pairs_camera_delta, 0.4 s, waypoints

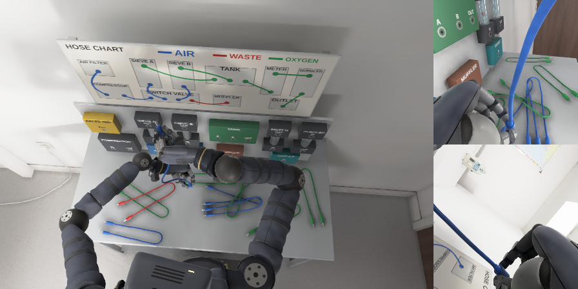R -156 -35 896, -50 -77 39, -87 45 -20, 2, tips 15 34 124, 16 58 126, 6 45 63, -10 43 56, -22 42 51. L -113 163 1312, 38 75 55, -86 50 -10, 0, tips 15 -37 124, 16 -59 125, 7 -44 67, -9 -40 59, -21 -40 53. Base. Camera 1442, -1 -42 -91

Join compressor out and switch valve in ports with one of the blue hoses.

R: position x=-16 y=+9 z=+70 rotation rx=-9.7 ry=+8.7 rz=+4.5 grip=-2 thumb thumb_x=+1 thumb_y=+16 thumb_z=-5 index index_x=+2 index_y=-16 index_z=-6 middle middle_x=+0 middle_y=+0 middle_z=+0 ring ring_x=+0 ring_y=+0 ring_z=+0 little little_x=+1 little_y=+0 little_z=+0 | L: position x=-23 y=-9 z=+13 rotation rx=+8.4 ry=+1.2 rz=+1.4 thumb thumb_x=+4 thumb_y=-28 thumb_z=-13 index index_x=+6 index_y=+28 index_z=-14 middle middle_x=+0 middle_y=+0 middle_z=-4 ring ring_x=-1 ring_y=-2 ring_z=-2 little little_x=+0 little_y=-1 little_z=-2 | base forward=+0 left=+0 turn_left=+0.0
